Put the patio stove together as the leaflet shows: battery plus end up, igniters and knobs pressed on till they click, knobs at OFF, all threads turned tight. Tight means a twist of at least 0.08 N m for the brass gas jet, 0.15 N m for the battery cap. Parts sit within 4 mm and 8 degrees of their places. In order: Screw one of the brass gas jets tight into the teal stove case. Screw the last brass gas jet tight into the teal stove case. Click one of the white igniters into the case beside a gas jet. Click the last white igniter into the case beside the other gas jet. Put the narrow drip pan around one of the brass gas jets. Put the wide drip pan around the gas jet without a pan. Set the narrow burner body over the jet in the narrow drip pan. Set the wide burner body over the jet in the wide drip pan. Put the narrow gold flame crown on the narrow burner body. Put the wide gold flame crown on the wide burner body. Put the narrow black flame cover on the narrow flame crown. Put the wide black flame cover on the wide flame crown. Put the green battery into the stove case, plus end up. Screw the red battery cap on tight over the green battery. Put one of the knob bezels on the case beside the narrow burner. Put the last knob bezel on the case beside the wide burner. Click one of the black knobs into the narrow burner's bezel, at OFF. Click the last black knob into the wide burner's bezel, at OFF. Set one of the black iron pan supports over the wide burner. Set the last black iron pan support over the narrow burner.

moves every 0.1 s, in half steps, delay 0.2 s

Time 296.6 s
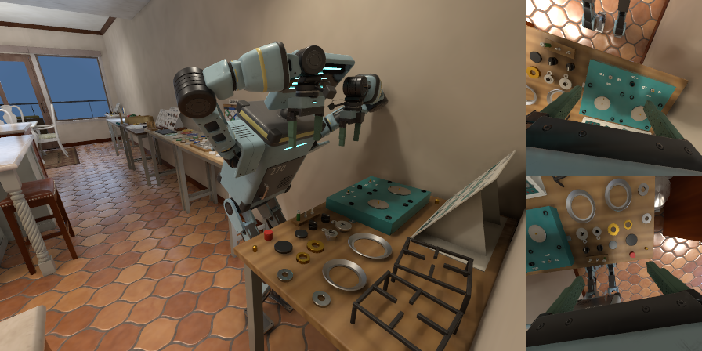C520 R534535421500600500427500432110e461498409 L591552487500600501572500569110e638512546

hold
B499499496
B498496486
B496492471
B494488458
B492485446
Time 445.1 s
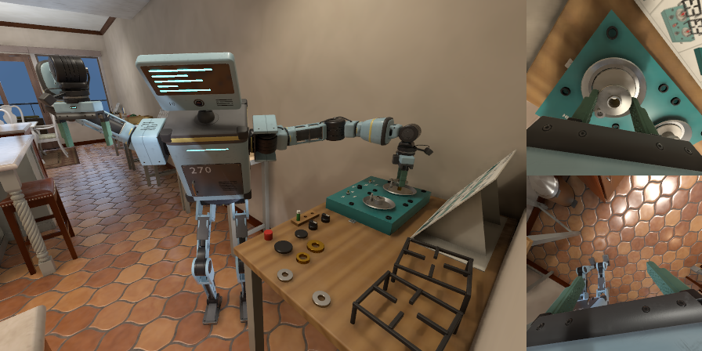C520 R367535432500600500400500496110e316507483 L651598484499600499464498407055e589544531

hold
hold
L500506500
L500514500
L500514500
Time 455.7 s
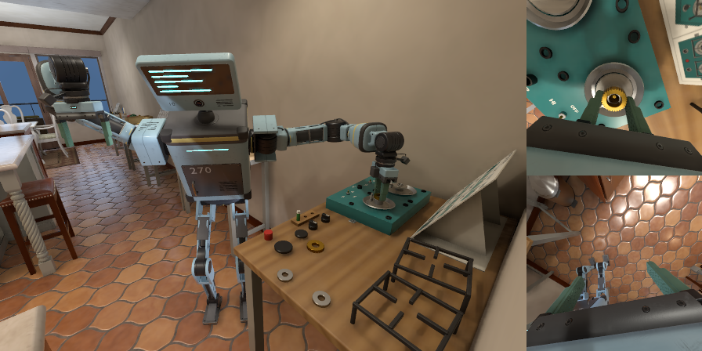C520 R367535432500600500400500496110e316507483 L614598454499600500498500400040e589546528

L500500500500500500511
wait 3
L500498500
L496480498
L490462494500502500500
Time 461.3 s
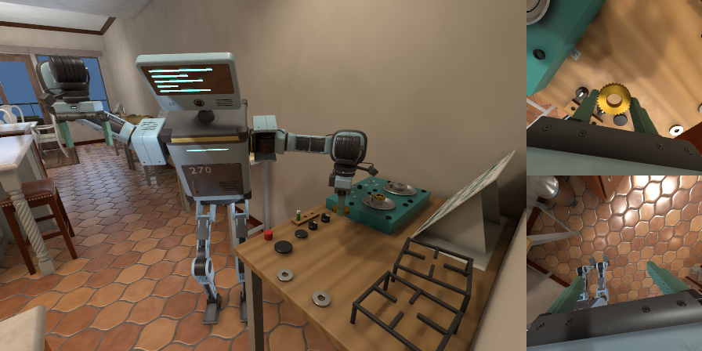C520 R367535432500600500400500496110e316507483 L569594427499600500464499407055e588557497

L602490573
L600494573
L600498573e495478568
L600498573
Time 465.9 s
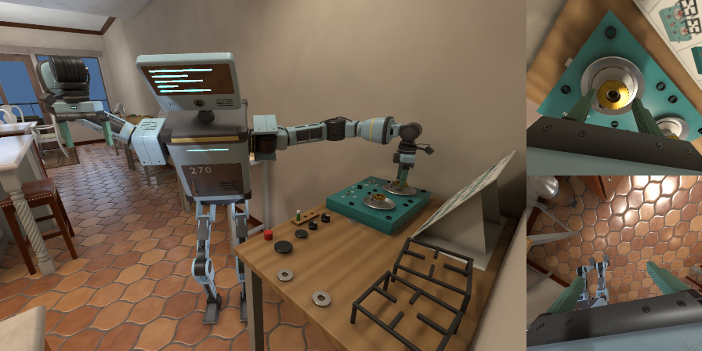C520 R367535432500600500400500496110e316507483 L650595483498600499464498407065e589544530

L401486445500496500500
L391494442498496500500
L387498440498496502500
L387500440500496502500
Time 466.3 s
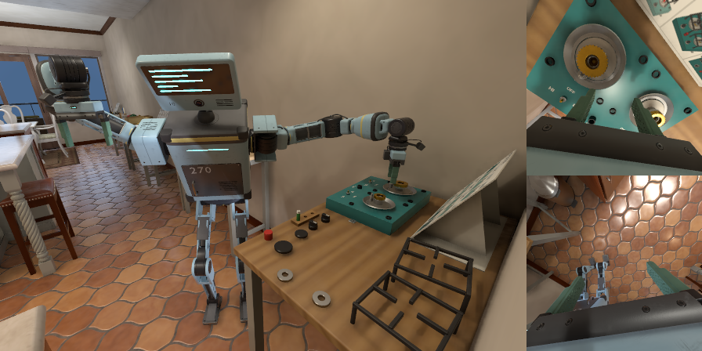C520 R367535432500600500400500496110e316507483 L632589474499600500466500406065e587542536

L387502440500494502494
L387504438500494502500e510516470
L387506438500494502500e512522459
L385506438500494502500
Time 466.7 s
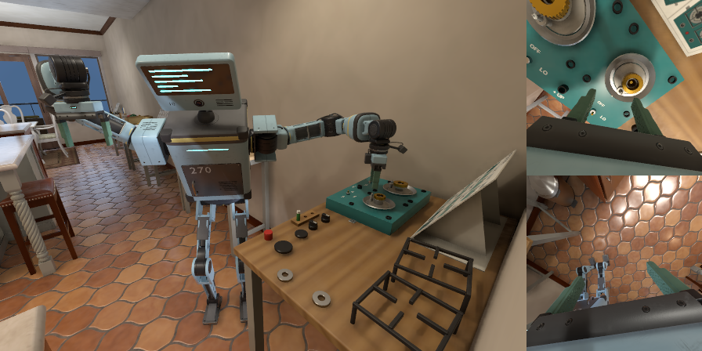C520 R367535432500600500400500496110e316507483 L608589462499600500469499405059e587541536

L387510440500494502500
L387512440500496500500
L387514440500496500500
L389518440500494502500
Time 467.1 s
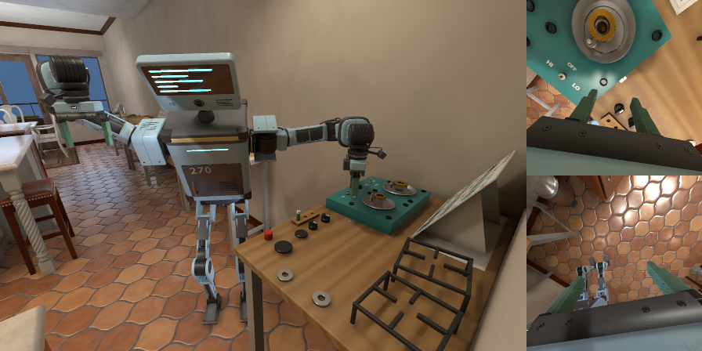C520 R367535432500600500400500496110e316507483 L583590449499600500474500404059e590546526

L391524442500494502500
L393530445500496500500
L395536445500496500500e481538403
L408546451500496502500
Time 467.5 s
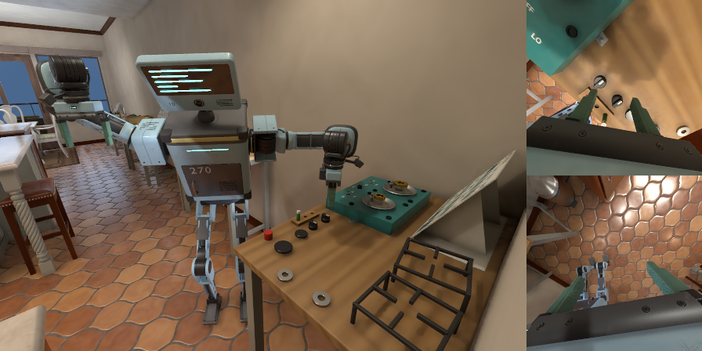C520 R367535432500600500400500496110e316507483 L558594437499600500477500403059e590555506

L426550460
L449554475500498500500
L469552484
L484540491
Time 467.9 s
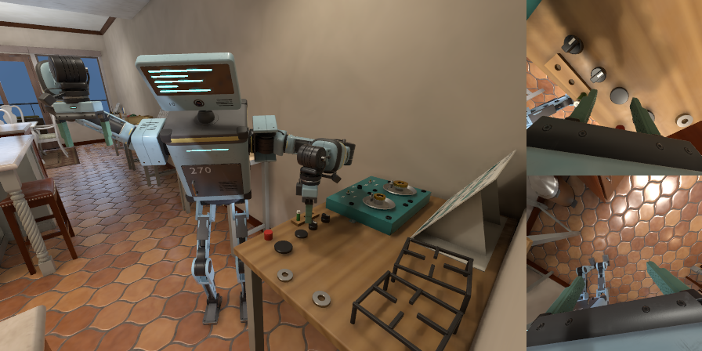C520 R367535432500600500400500496110e316507483 L538603427499600501480501402059e585563487

L494528498
L498516500
hold
hold
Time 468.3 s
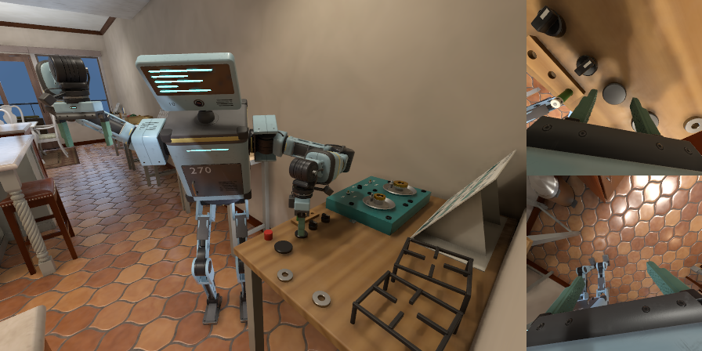C520 R367535432500600500400500496110e316507483 L534612425499600501480501402059e583567483

hold
hold
L502510500
L500522498
L500522498
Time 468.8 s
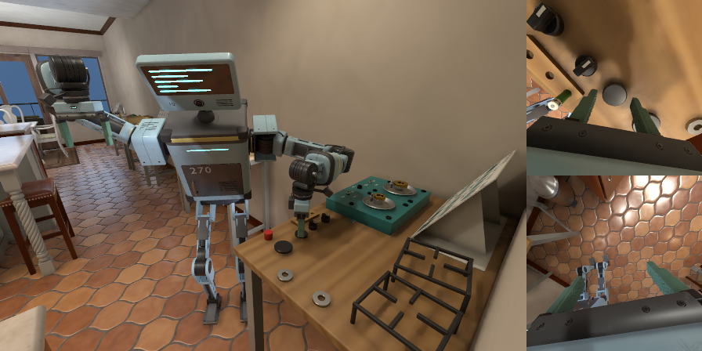C520 R367535432500600500400500496110e316507483 L533613425499600501480500402059e583567484

L500516500
hold
hold
L500500500498500500460
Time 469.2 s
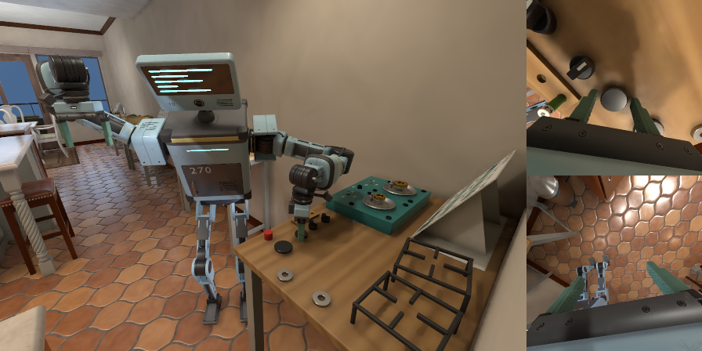C520 R367535432500600500400500496110e316507483 L533618425499600501480501402059e583569484

L500500500498500500460
L500500500500500500460
L500500500500500500460
L500500500500500500490
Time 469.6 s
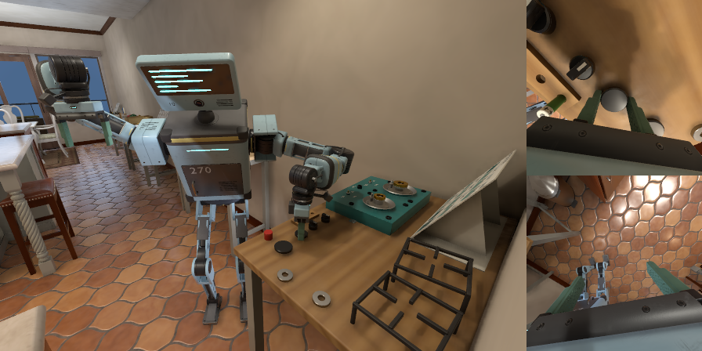C520 R367535432500600500400500496110e316507483 L533618425499600500480500402045e583569484

L500500500500500500490
L500500500500500500490
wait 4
L502480500
L506456502
L520436507
L537428514
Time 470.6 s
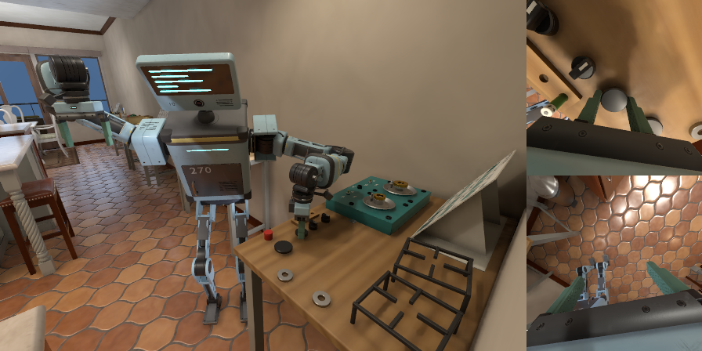C520 R367535432500600500400500496110e316507483 L534615425499600500480500402044e583568484

L563428525
L582436534
L598450539
L606462539
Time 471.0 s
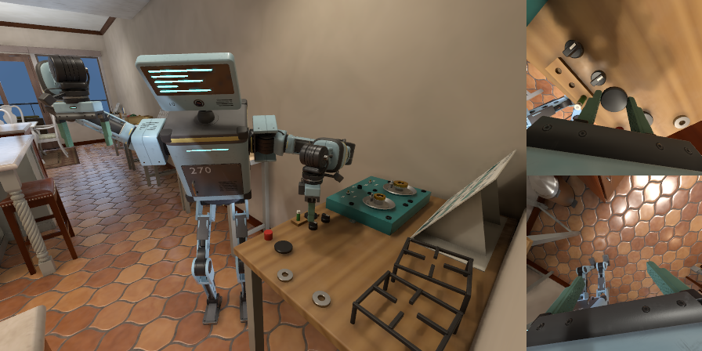C520 R367535432500600500400500496110e316507483 L544600429499600500480499402044e586562490

L610472542
L610480544
L610486544
L610490544
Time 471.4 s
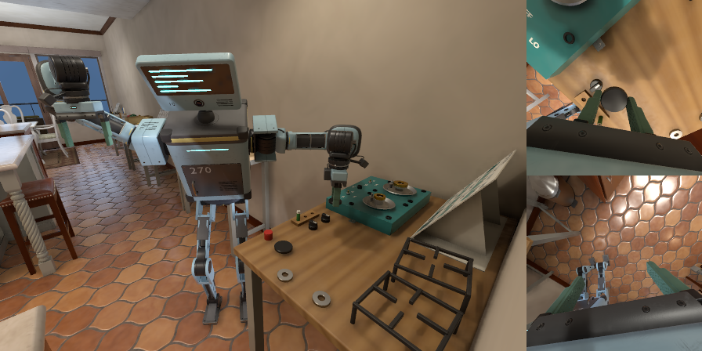C520 R367535432500600500400500496110e316507483 L568592437499600500480499402044e590554507

L610496544
L608498543e496484544
L598500539e496494532
L584500532
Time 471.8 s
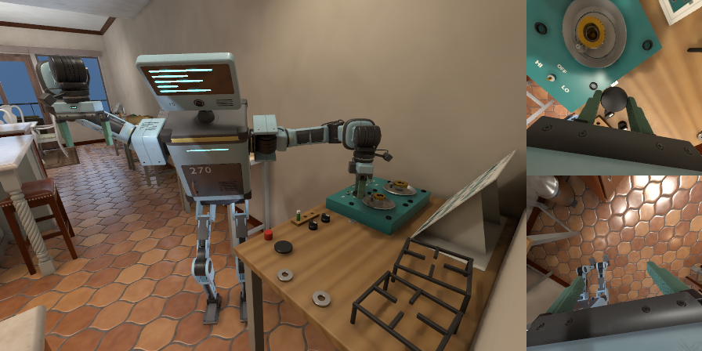C520 R367535432500600500400500496110e316507483 L592591446499600500480499402044e590547522

L569504527
L555506523
L537508514
L522512509
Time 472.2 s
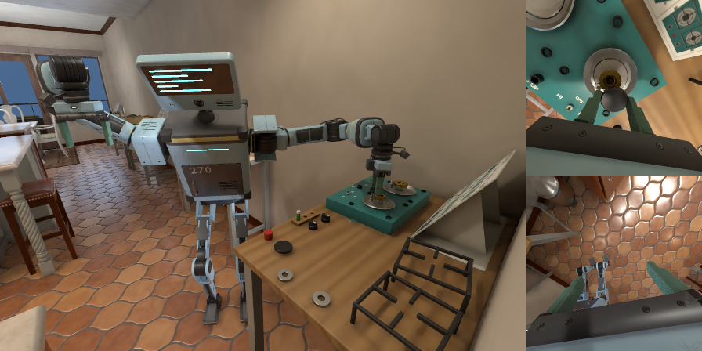C520 R367535432500600500400500496110e316507483 L609591453499600499480499402044e589545527

hold
L502502500
hold
L500500500
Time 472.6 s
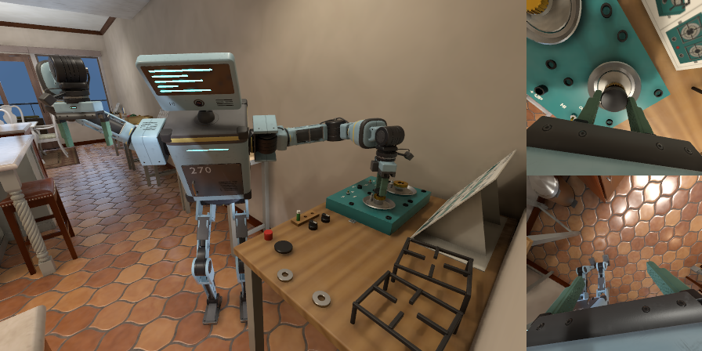C520 R367535432500600500400500496110e316507483 L614593454499600499480499402044e589545528

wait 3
L500502500
L500504500
L498506500
L498508500
L500510500
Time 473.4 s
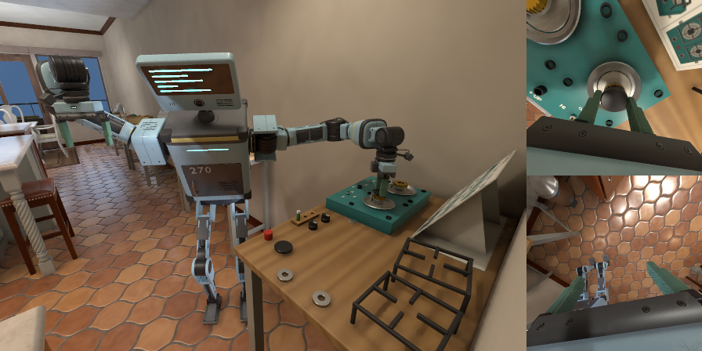C520 R367535432500600500400500496110e316507483 L614594454499600499480499402044e589545528

L500510500
hold
hold
hold
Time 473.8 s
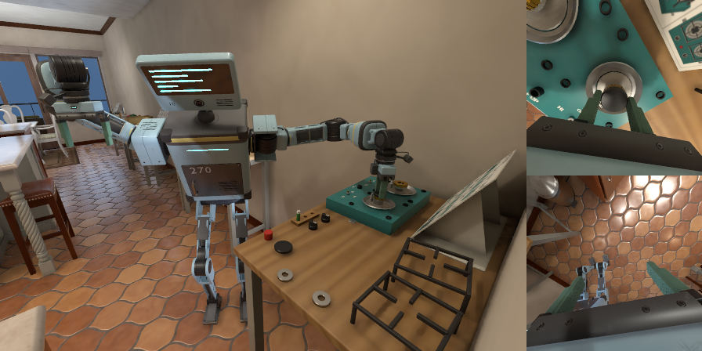C520 R367535432500600500400500496110e316507483 L613596454499600499480499402044e589545528

L500500500
L500504500500500500511
hold
hold
hold
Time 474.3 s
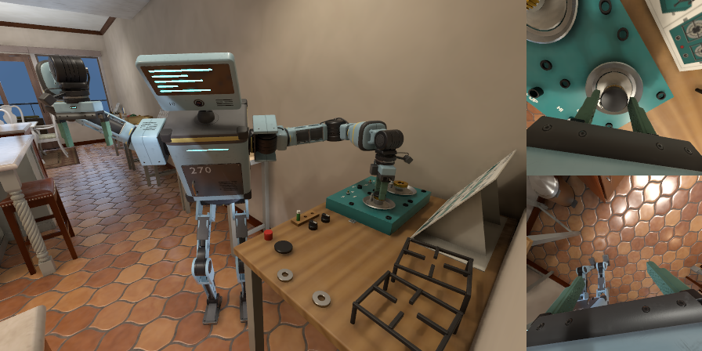C520 R367535432500600500400500496110e316507483 L613597454499600499480499402050e589545528

L500496500
L496484498
L488470493
L465472482
L441480471
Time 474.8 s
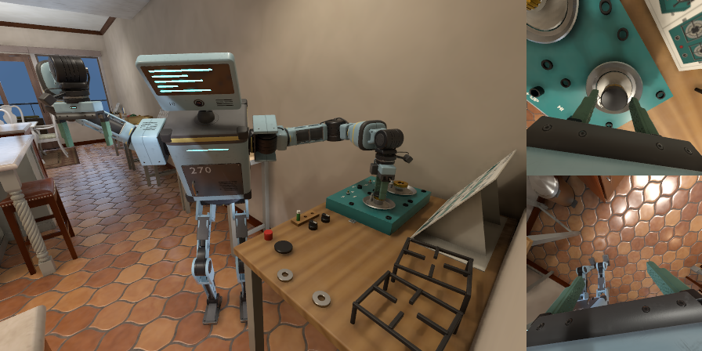C520 R367535432500600500400500496110e316507483 L613596454499600499480499402055e589545528

L420488458
L404492451
L397498447
L395500445500500500517
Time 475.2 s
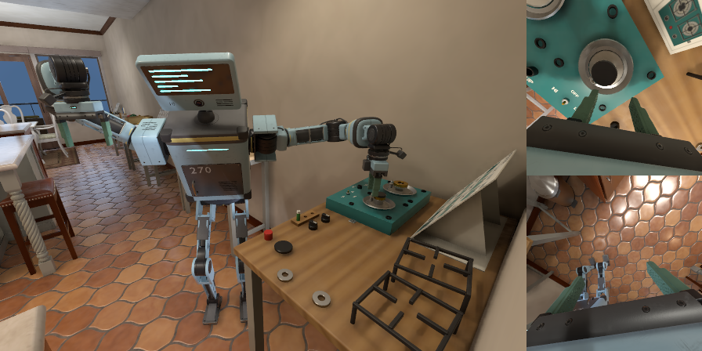C520 R367535432500600500400500496110e316507483 L601590448499600499480499402055e590546524

L393500445
L391500444500500502500
L391500444e490532411
L393500447e485524409
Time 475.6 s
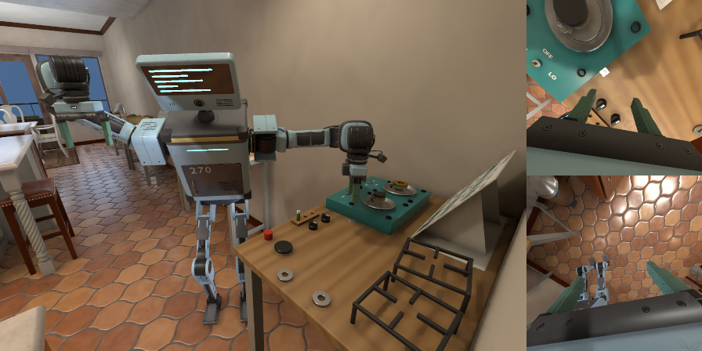C520 R367535432500600500400500496110e316507483 L578590437500600499480499402069e590552512

L393502447
L393506447
L393514447
L395522447e457510408
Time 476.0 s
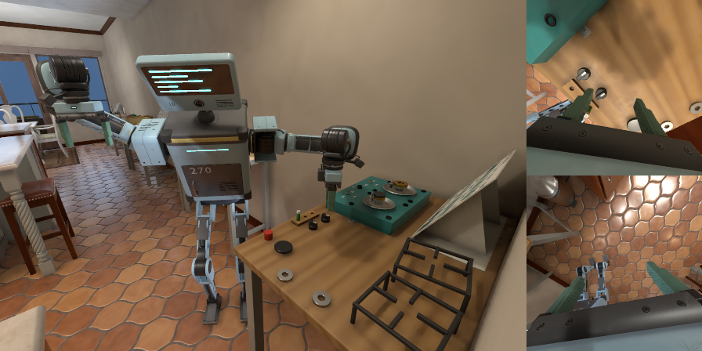C520 R367535432500600500400500496110e316507483 L557590427499600500480500402072e587558492

L399530447e456500418
L404538451e456500428
L422554462500500502500e461510444
L443560471
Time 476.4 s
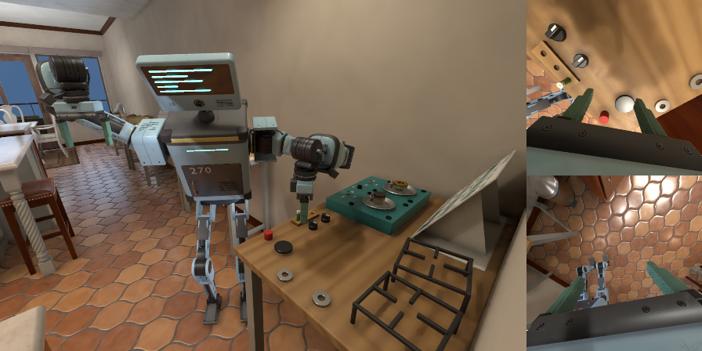C520 R367535432500600500400500496110e316507483 L531594414500600500480500402072e578561472

L465560484
L482554491
L494542496
L498526498500500500500
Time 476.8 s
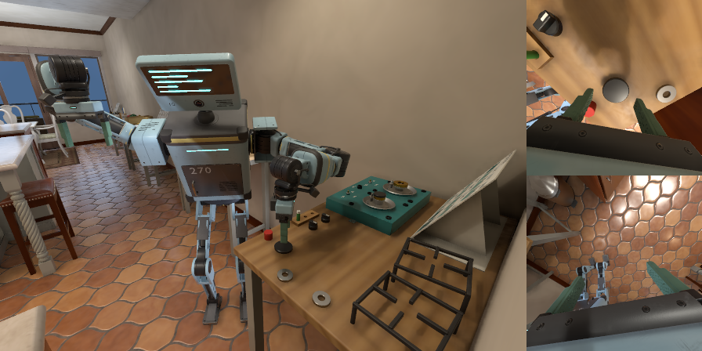C520 R367535432500600500400500496110e316507483 L517606408499600501480500402072e571565463

L498514500
hold
hold
hold
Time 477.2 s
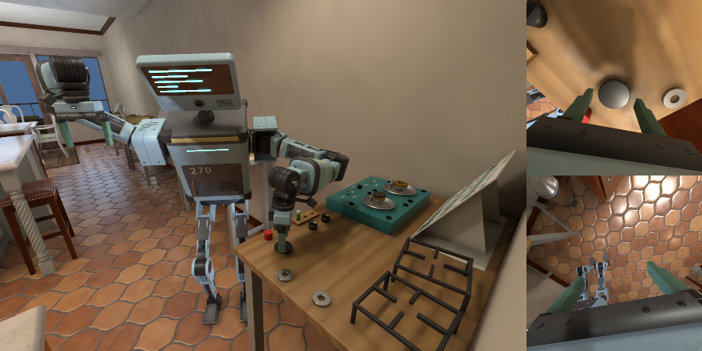C520 R367535432500600500400500496110e316507483 L516613407499600501480500402072e570568463

L502500500
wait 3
L500512500
L500522500
L500522500
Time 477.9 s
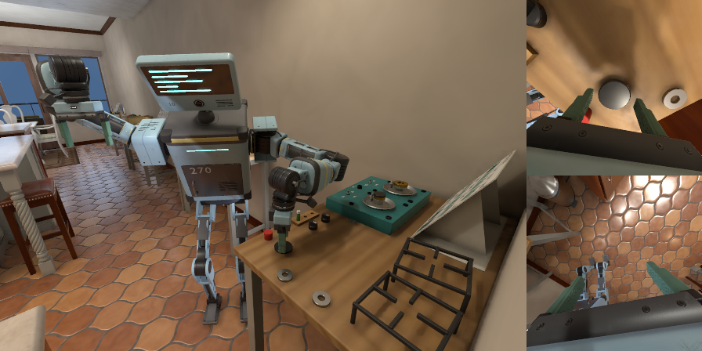C520 R367535432500600500400500496110e316507483 L516613407499600500480500402072e570568463

L500516500
L500508500
hold
hold
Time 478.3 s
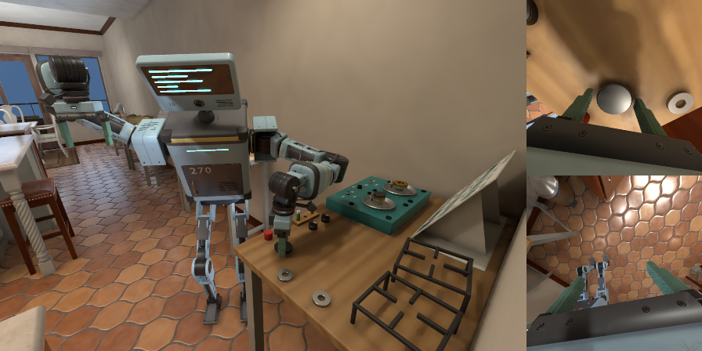C520 R367535432500600500400500496110e316507483 L516617407499600501480500402072e570569463

L500500500500500500460
L500500500500500500460
L500500500500500500460
L500500500500500500460
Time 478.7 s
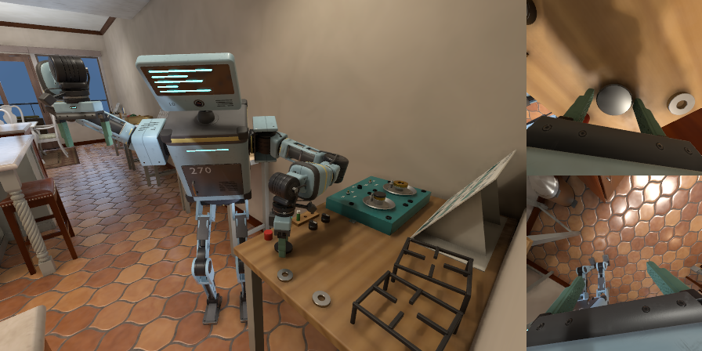C520 R367535432500600500400500496110e316507483 L516618407499600500480500402062e570569463

L500500500500500500490
L500500500500500500490
L500500500500500500490
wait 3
L502480502
L508458504
L525440513
L545434526
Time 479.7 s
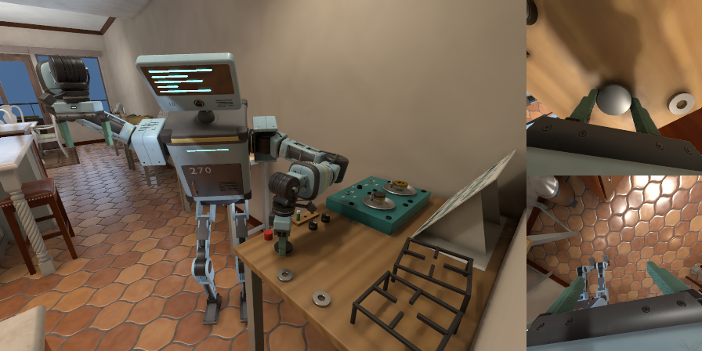C520 R367535432500600500400500496110e316507483 L517616407499600501480500402058e570569463

L568438539
L586448550
L595460557
L599466559e547468597
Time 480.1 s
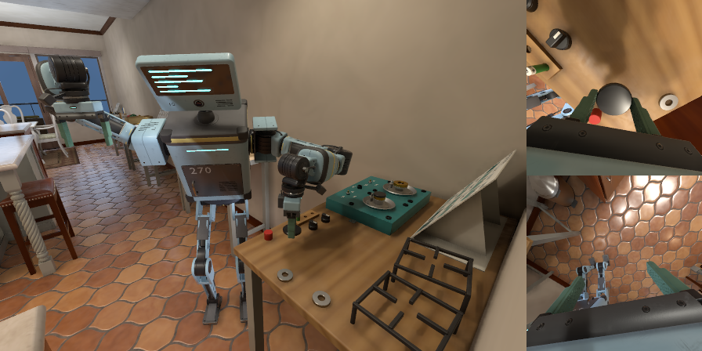C520 R367535432500600500400500496110e316507483 L526603413499600500480500402058e576563470

L601474559
L601478559
L603482561
L603482561
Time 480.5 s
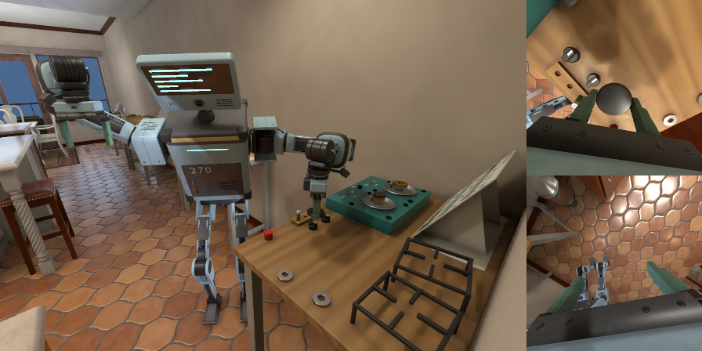C520 R367535432500600500400500496110e316507483 L545596423499600500480500402058e587557490

L603488561
L603490561
L603490561
L603492561e494482572
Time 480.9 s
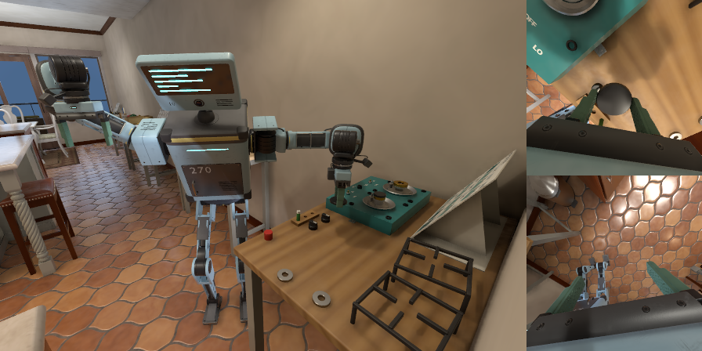C520 R367535432500600500400500496110e316507483 L568593436499600500480500402058e590552512

L603494561e493490562
L603494561500500498500
L605496561
L603498563
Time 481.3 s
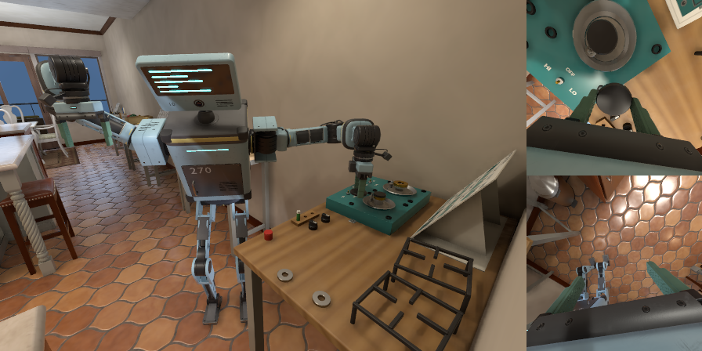C520 R367535432500600500400500496110e316507483 L593591451498600500480499402058e590548527

L603498561
L601500561
L601500561
L599500559
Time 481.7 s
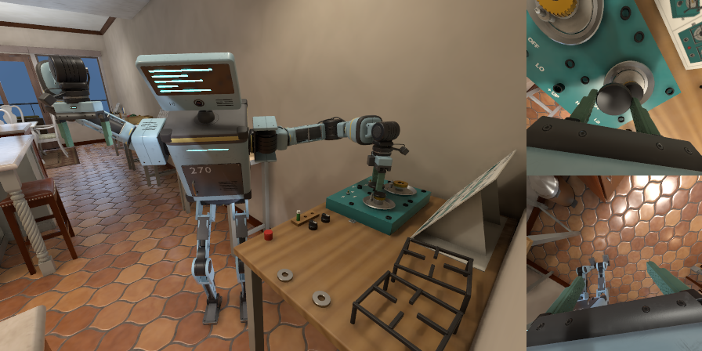C520 R367535432500600500400500496110e316507483 L616591464499600499480499402058e588545535

L589502553e505508486
L578502544e505512480
L564504535500500500500
L551506529
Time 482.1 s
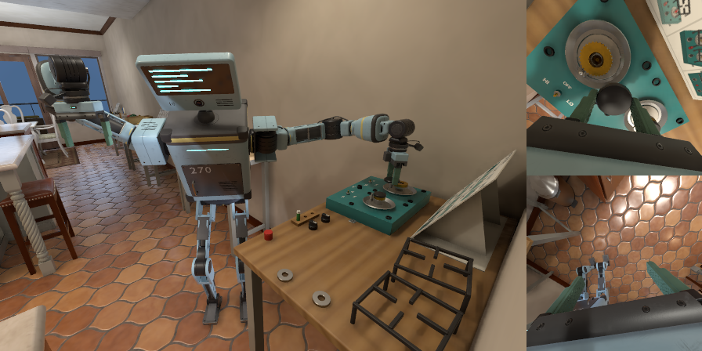C520 R367535432500600500400500496110e316507483 L638591477499600499480499402058e588545535

L535506518
L519508511
L508508504
L502504500
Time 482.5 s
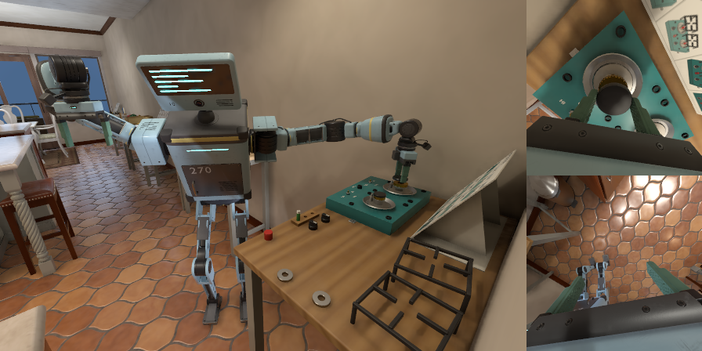C520 R367535432500600500400500496110e316507483 L650592483499600499481499402058e589547530

hold
hold
hold
hold
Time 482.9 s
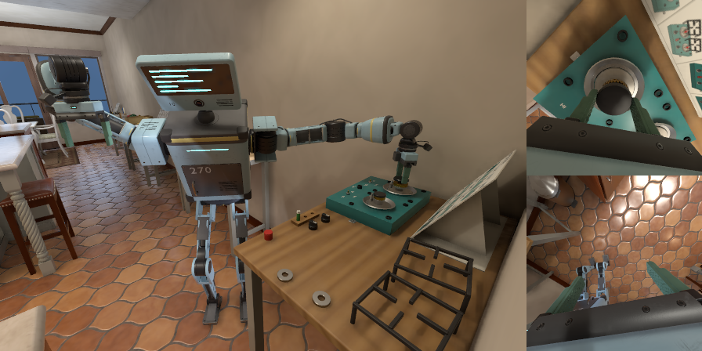C520 R367535432500600500400500496110e316507483 L651594484499600499480499402058e589547530

hold
L500500500
L500502500
L500506500
L500508500
L500508500
L500508500
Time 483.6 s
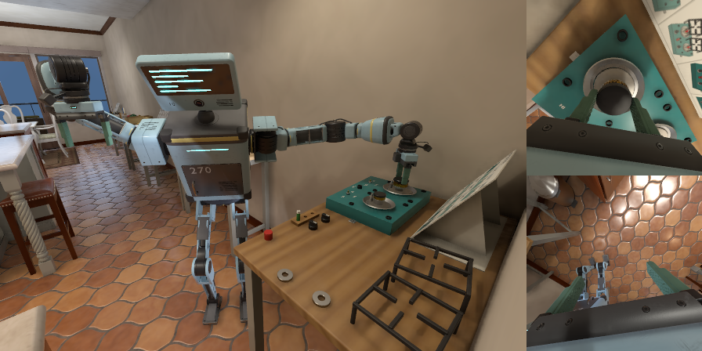C520 R367535432500600500400500496110e316507483 L651594484499600499480499402058e589547530

hold
hold
hold
L498502500
L500504500500500500511
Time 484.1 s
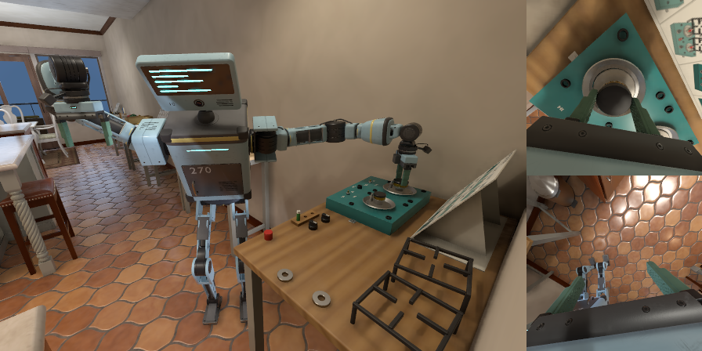C520 R367535432500600500400500496110e316507483 L651596484499600499481499402058e589547530

L500502500
hold
hold
L500498500
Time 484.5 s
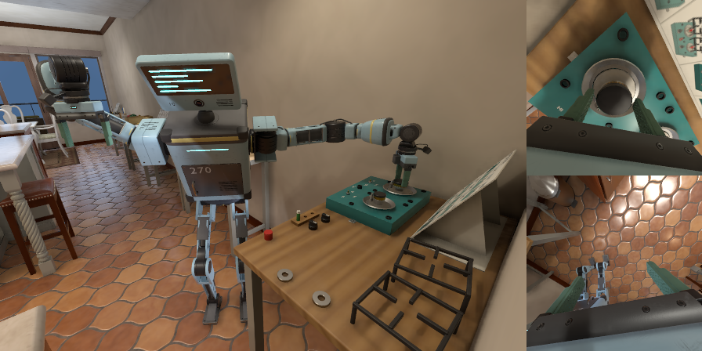C520 R367535432500600500400500496110e316507483 L651597484499600499481499402069e589547530

L496484500
L488468495
L467466488
L443474481
L419480472
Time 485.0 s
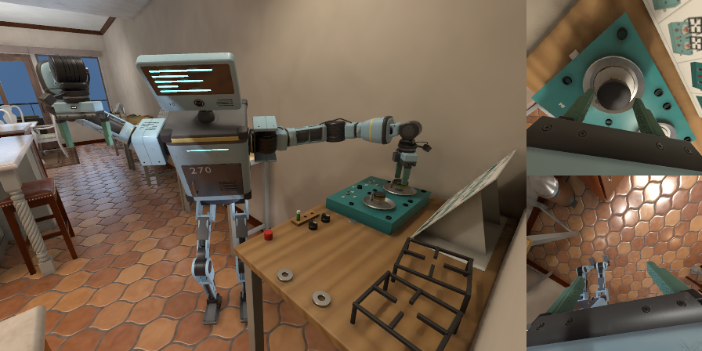C520 R367535432500600500400500496110e316507483 L650593483499600499481499402069e589546530

L402486465
L392490462500502500500e488498537
L388492462e493502524
L388494460e495500514
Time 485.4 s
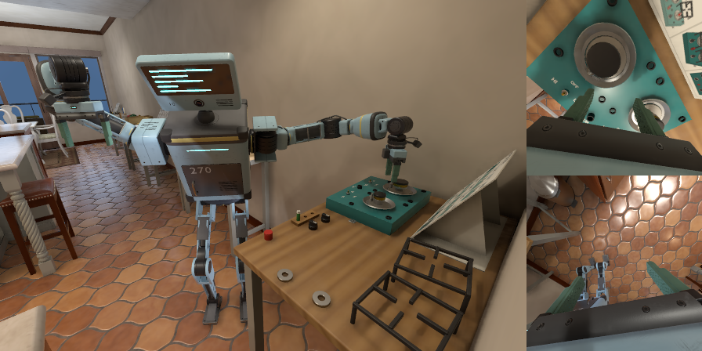C520 R367535432500600500400500496110e316507483 L636589479500600499480499402069e587544539

L388496460500500502460e498500508
L386498460500502502460e502502496
L386500460500502502466e505502488
L386502460e509508474
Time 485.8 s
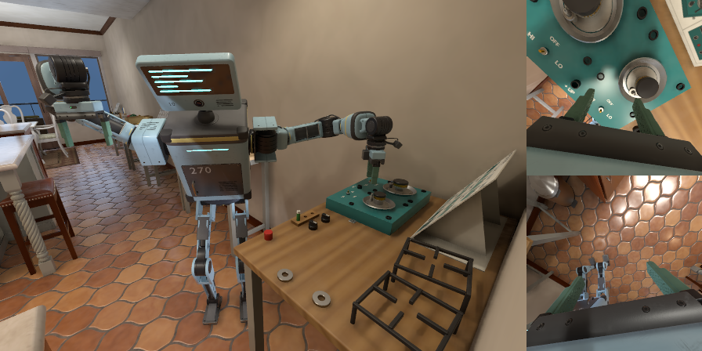C520 R367535432500600500400500496110e316507483 L608587470500600499480499402061e585544543

L386502460
L386504458500502502500
L386508460
L386510460
